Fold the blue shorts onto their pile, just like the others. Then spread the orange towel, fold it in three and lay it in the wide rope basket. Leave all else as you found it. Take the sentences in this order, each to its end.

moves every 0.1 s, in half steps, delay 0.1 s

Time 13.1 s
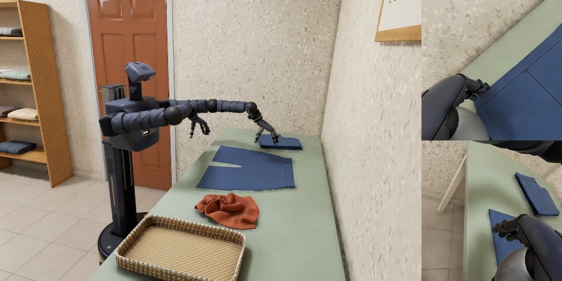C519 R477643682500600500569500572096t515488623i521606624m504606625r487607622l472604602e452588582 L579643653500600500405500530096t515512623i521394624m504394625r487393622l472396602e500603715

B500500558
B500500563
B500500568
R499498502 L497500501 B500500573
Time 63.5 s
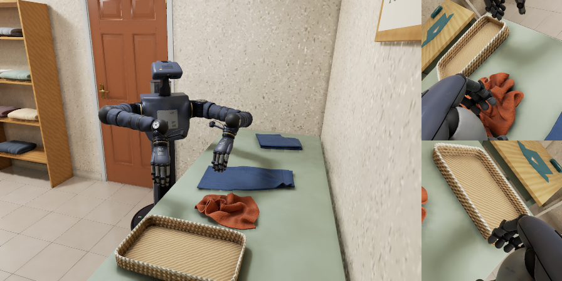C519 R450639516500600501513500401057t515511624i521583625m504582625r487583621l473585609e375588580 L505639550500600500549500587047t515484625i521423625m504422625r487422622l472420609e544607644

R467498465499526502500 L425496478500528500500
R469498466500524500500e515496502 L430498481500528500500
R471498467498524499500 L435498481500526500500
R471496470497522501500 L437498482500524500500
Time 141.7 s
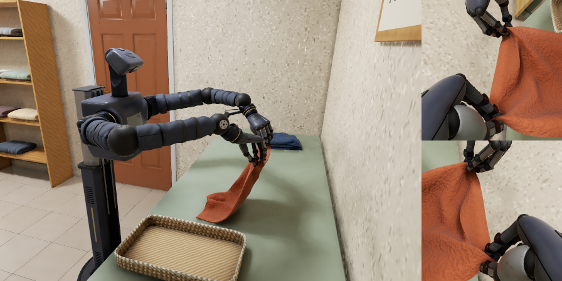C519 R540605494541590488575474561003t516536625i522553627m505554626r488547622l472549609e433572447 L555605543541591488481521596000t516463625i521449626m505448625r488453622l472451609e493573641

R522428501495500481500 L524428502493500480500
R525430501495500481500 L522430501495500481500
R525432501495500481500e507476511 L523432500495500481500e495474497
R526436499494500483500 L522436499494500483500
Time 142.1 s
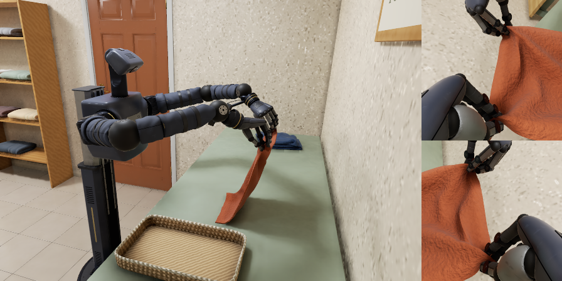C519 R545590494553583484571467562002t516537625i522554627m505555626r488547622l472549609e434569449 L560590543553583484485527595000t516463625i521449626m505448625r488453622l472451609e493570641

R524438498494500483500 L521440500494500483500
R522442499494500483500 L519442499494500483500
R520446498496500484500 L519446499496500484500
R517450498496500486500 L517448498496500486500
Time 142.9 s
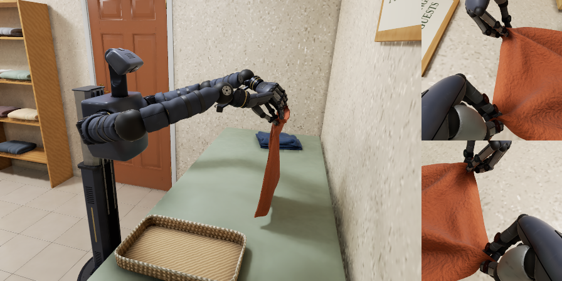C519 R555566493570568479562456565002t516537625i523554627m505555627r488547622l472549609e437563454 L569566543570568479492537593000t516463625i521449626m505448625r488453622l472451609e492564638

R513464498497500489500 L513464498497500489500
R511466497497500489500 L511466497497500489500
R511468497498500492500 L511468497498500492500
R511472497498500492500 L511472497498500492500
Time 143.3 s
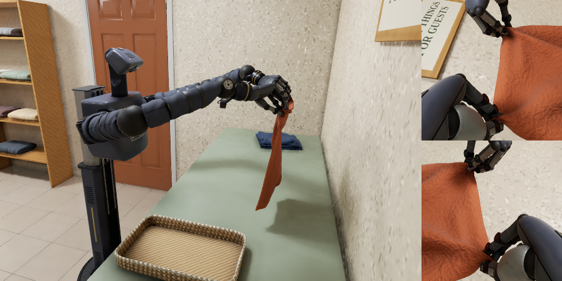C519 R558558493575562478559453566002t516537625i523554627m505555627r488547622l472549609e439560456 L573558542575562478494539592000t516463625i521449626m505448625r488453622l472451609e492562636

R511474497498500492500 L510476499498500492500
R508478498498500492500 L508476498498500492500e497490494
R505480499497500494500 L505478499497500494500
R504488498 L503488499
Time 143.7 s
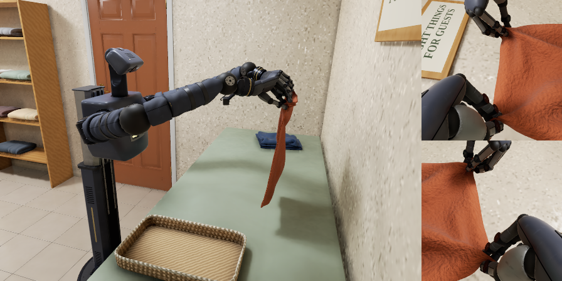C519 R561552492579557477556451567002t516537625i523554627m505556627r488547622l472549609e440559457 L575552541579557477497541591000t516463625i521449626m505448625r488453622l472451609e492561633

hold
hold
R499500502
hold
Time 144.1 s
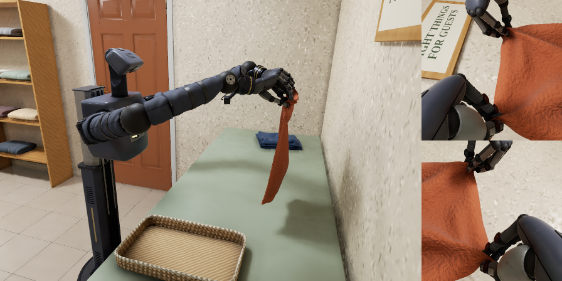C519 R561551492579556476555450567002t516537625i523554627m505556627r488547622l472549609e440559458 L576551541579556477497542591000t516463625i521449626m505448626r488453622l472451609e492560633

hold
L500498500
hold
hold
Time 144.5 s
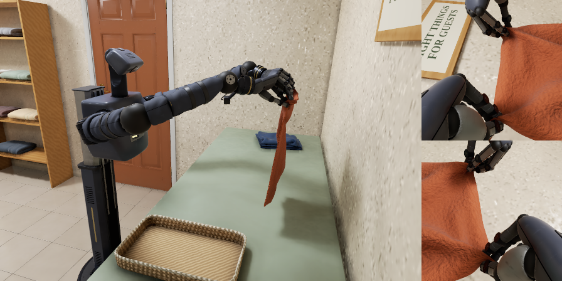C519 R561551492579556476555450567002t516537625i523554627m505556627r488547622l472549609e440559458 L576551541579556477497542591000t516463625i521449626m505448626r488453622l472451609e492560633

hold
hold
hold
hold
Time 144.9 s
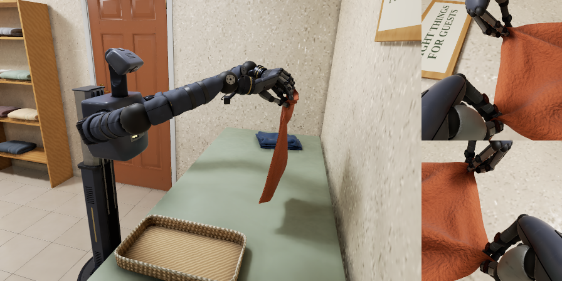C519 R561551492579556476555450567002t516537625i523554627m505556627r488547622l472549609e440559458 L576551541579556477497542591000t516463625i521449626m505448626r488453622l472451609e492560633

hold
hold
hold
hold
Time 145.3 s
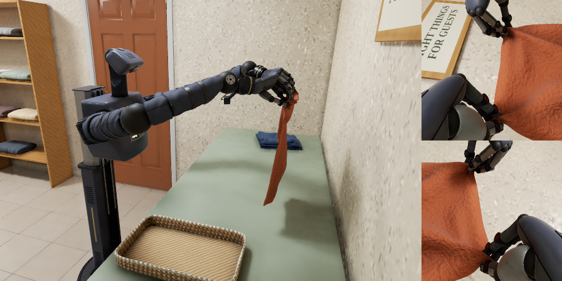C519 R561551492579556476555450567002t516537625i523554627m505556627r488547622l472549609e440559458 L576551541579556477497542591000t516463625i521449626m505448626r488453622l472451609e492560633

hold
hold
hold
hold
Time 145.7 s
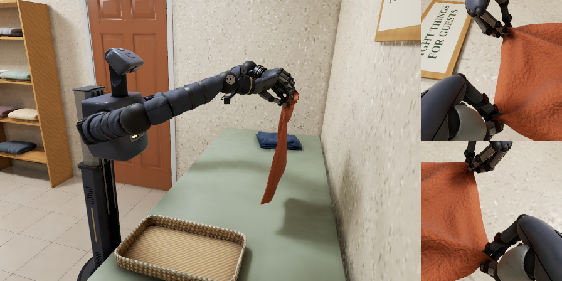C519 R561551492579556476555450567002t516537625i523554627m505556627r488547622l472549609e440559458 L576551541579556477497542591000t516463625i521449626m505448626r488453622l472451609e492560633

hold
hold
hold
hold
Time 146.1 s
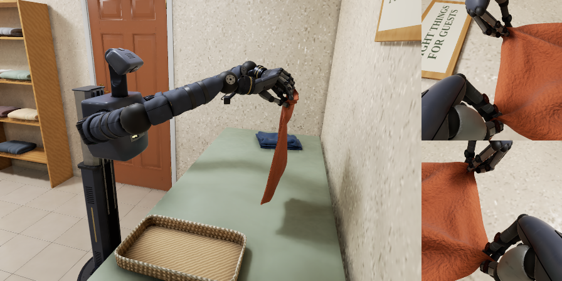C519 R561551492579556476555450567002t516537625i523554627m505556627r488547622l472549609e440559458 L576551541579556477497542591000t516463625i521449626m505448626r488453622l472451609e492560633

hold
hold
hold
hold
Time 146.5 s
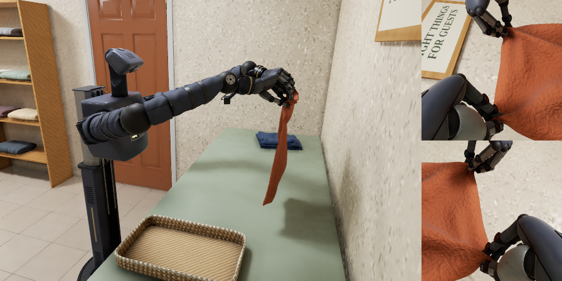C519 R561551492579556476555450567002t516537625i523554627m505556627r488547622l472549609e440559458 L576551541579556477497542591000t516463625i521449626m505448626r488453622l472451609e492560633

hold
hold
hold
hold
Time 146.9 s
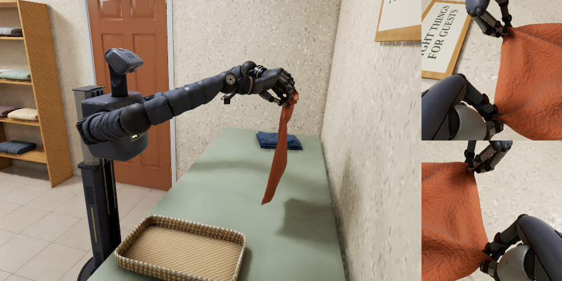C519 R561551492579556476555450567002t516537625i523554627m505556627r488547622l472549609e440559458 L576551541579556477497542591000t516463625i521449626m505448626r488453622l472451609e492560633

hold
hold
hold
hold
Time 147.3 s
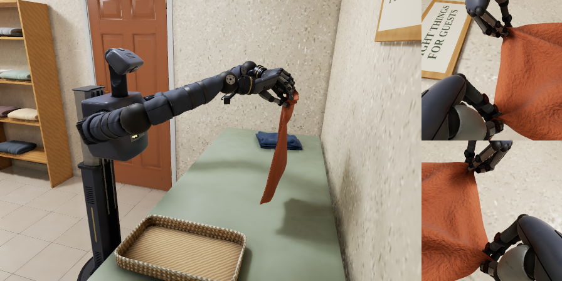C519 R561551492579556476555450567002t516537625i523554627m505556627r488547622l472549609e440559458 L576551541579556477497542591000t516463625i521449626m505448626r488453622l472451609e492560633

hold
hold
hold
R505506499 L505506499
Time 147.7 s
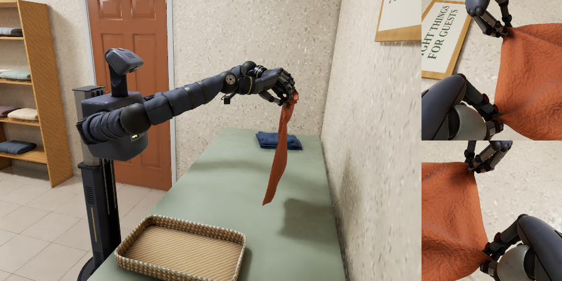C519 R561551492579556476555450567002t516537625i523554627m505556627r488547622l472549609e440559458 L576551541579556477497542591000t516463625i521449626m505448626r488453622l472451609e492560633

R512514495 L511514497
R516524496 L516524496
R516530496 L516530496
R508534498502500501500 L508534498502500501500
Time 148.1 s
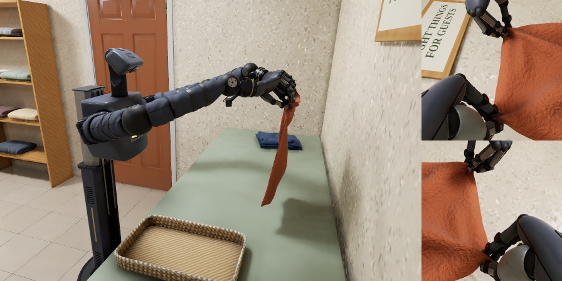C519 R563553491579556476555450567002t516537625i523554627m505556627r488547622l472549609e442561458 L578553541579556477497542591000t516463625i521449626m505448626r488453622l472451609e493562632

R497536501502500504500 L496536500501500503500
R485534503e490508485 L484534504501500503500
R474534506501498505500e481504480 L474534508502500504500
R463538511500498507500 L466536511502500508500
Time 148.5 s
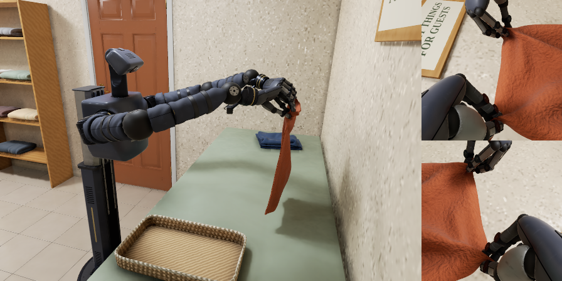C519 R564561491578558477556451567002t516537625i523554627m505556627r488547622l472549609e441564457 L578561541579558477497541591000t516463625i521449626m505448626r488453622l472451609e493565634

R458540513502500508500 L458540513501500510500e493504540
R453544514503500511500 L453544514503500511500e489498542
R447548516504500514500 L449548517505500512500
R444552516505500515500 L444552516505500515500
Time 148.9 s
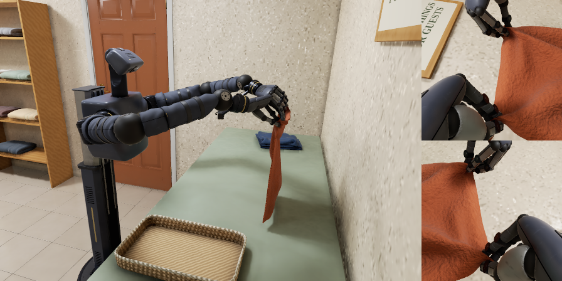C519 R555570494575563478559453566002t516537625i523554627m505556627r488547622l472549609e436566451 L569570543575563478494539592000t516463625i521449626m505448625r488453622l472451609e492566642

R443554518505500515500 L443554515504500514500
R443556518504500514500 L442556517504500514500
R442558517504500514500 L442558520505500515500
R441558519504500516500e473510480 L442558520506502517500
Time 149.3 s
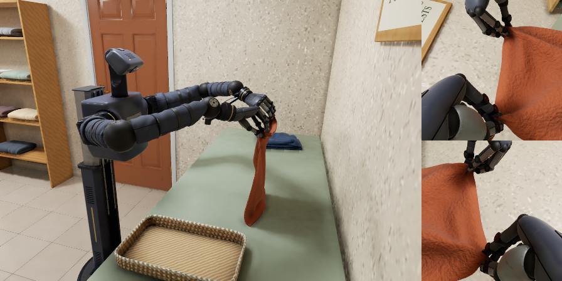C519 R543582497568570480563457565002t516537625i523554627m505555627r488547622l472549609e430570446 L557582547568570480490536593000t516463625i521449626m505448625r488453622l472451609e490568650

R441558519506500517500 L442558517505502519500
R442558517505500519500 L440558516505500519500
R442560517505500519500 L442560517506500517500
R442558517505500519500 L443558518506500517500
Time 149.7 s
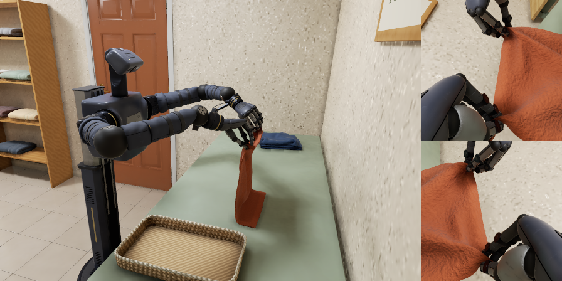C519 R530595501559579483568463563002t516537625i523554627m505555627r488547622l472549609e425573442 L544595551559579482487531594000t516463625i521449626m505448625r488453622l472451609e487572657

R442558517505500519500 L442560517505500519500e490508522
R443558518505500519500 L442560517505500519500
R443558518505500519500 L442558517505500519500
R442560517505500519500e481510489 L443558518507500520500
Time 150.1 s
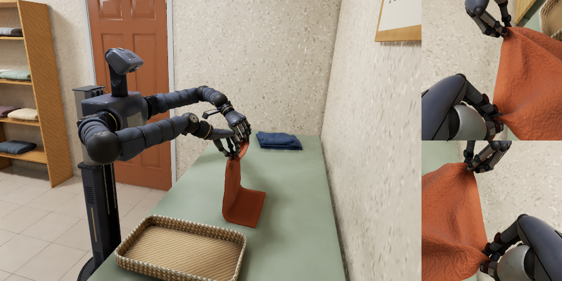C519 R517608505548587486573470562002t516537625i523554627m505555626r488547622l472549609e421576439 L531608554548586485483525595000t516463625i521449626m505449625r488453622l472451609e485574662

R442560517506500517500e483508493 L443558518507500520500
R442558517506500517500e485514494 L442560517506500517500
R442558517505500519500 L442560517506500517500
R443558518507500520500 L442558517505500519500
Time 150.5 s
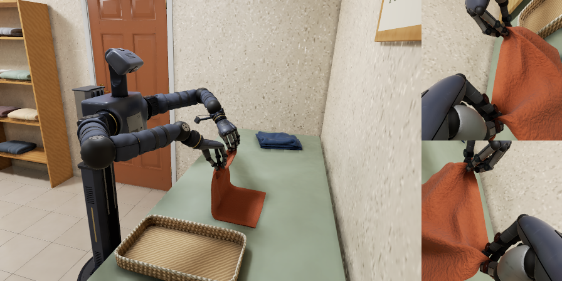C519 R504621509536593489576477561002t516537625i523554627m505555626r488547622l472549609e417579437 L518621558536593489480519596000t516463625i521449626m505449625r488453622l472451609e483578665

R443558518505500519500 L444558516505500519500
R442560517505500519500 L442560517506500517500e494514510
R442560517505498519500i497478491 L442560517506500517500
R442560517504498516500t503535483 L442558517504500516500
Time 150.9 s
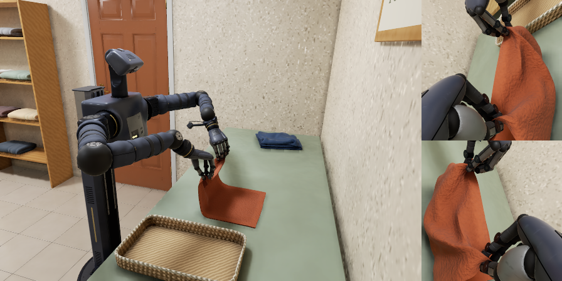C519 R491634513523597493579486560002t516537625i522554627m505554626r488547622l472549609e414584436 L505634562523597493478512597000t516463625i521449626m505449625r488453622l472451609e482583668

R443560518505500515500 L444560516505500515500
R446558517505500515500t504536483i499479491m500489495 L446560517505500515500
R447556516504500514500e492518498 L447558516505500515500
R449556517502500513500 L450554515502500513500
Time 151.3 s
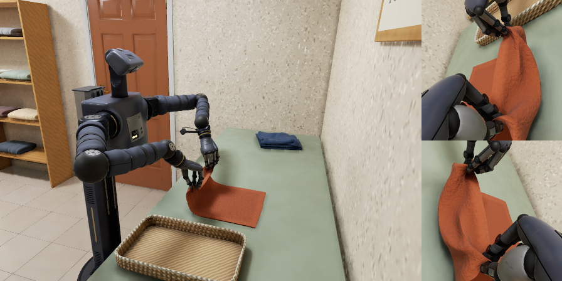C519 R479647516512599497580492560002t515536625i520553626m505554626r488547622l472549609e412589435 L493647565512599497477506597000t516463625i521449626m505449625r488453622l472451609e480588670

R452554516503500511500 L452554516503500511500
R455550513504500509500t504537483 L454552515504500509500
R461544512502500508500 L459544511502500508500
R464540510500500507500 L466540511502500508500
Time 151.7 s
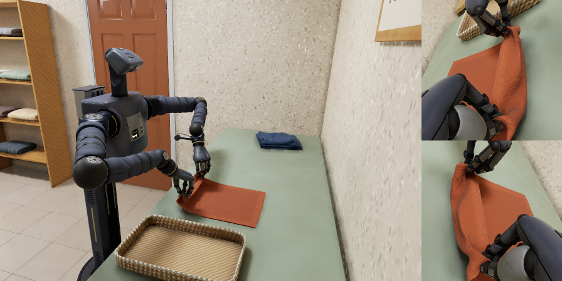C519 R468658520504600499580497560002t515536626i521553626m504554626r488547622l472549609e410594435 L482658569504600499476502597000t516463625i521449626m505449625r488453622l472451609e479594671

R470534508501500505500 L472536509
R475528507 L475530507
R481524505 L480524507
R486518504 L486516504
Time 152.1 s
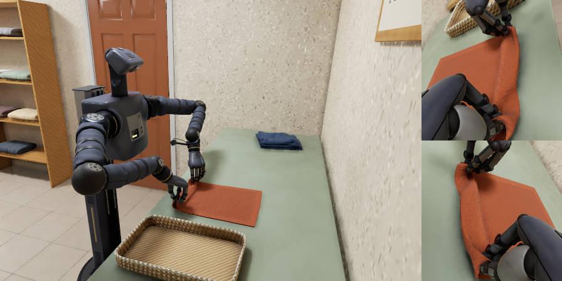C519 R461666521500600500580500560002t515536626i521553626m504554626r488547622l472549609e409599435 L476666570500600500476500597000t516463625i521449626m505449625r488453622l472451609e478599672

R492512502 L492510502
R496506502 L496506502
hold
hold
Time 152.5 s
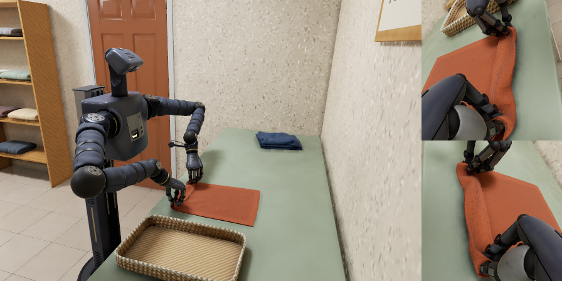C519 R459669522500600500580500560002t515536626i521553626m504554626r488546622l472549609e408601435 L474669571500600500476500597000t516463625i521449626m505449625r488453622l472451609e477600673

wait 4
L501500498
R503500499 L504500498 B499500500
R506500497 L508500498 B497500500
R511500497 L511500497 B494500500
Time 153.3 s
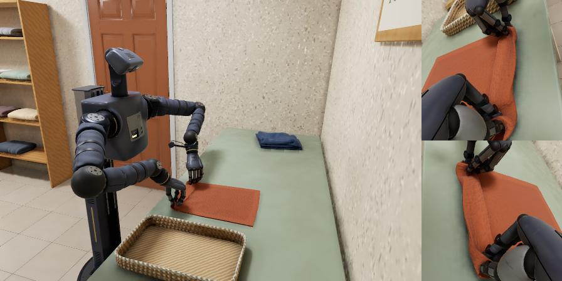C519 R459669522500600500580500560002t515536626i521553626m504554626r488546622l472549609e408601435 L474669571500600500476500597000t516463625i521449626m505449625r488453622l472451609e477600672

R514500496 L514500496 B492500500
R516498496 L516498496 B491500500
R520498493 L519498495 B489500500
R525500493 L523500492 B488500500
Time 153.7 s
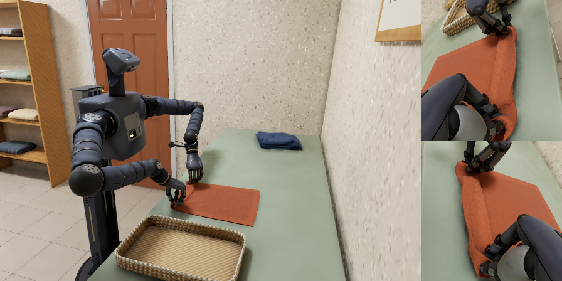C519 R459669522500600500580500560002t515536626i521553626m504554626r488546622l472549609e407601436 L474669571500600500476500597000t516463625i521449626m505449625r488453622l472451609e475600672

R525500493e515490502 L525500493e510488487 B486500501
R527500493 L527500493 B485500501
R528500491 L530500492 B485500500
R530500492 L530500492 B484500500
